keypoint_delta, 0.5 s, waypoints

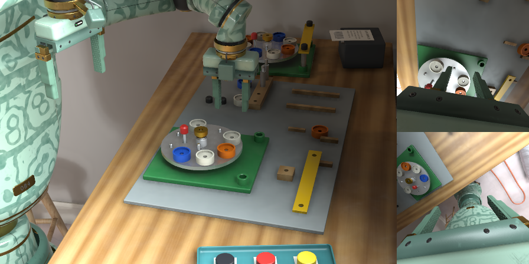R -233 500 1050, 0 100 0, -57 0 -82, 110. L 47 684 1278, 0 100 0, 95 0 -30, 50. Base. Camera 794, -2 51 86, 100 4 0

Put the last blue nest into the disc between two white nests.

R500500500500500500500500500 L527519670504500542495500458 B500500500
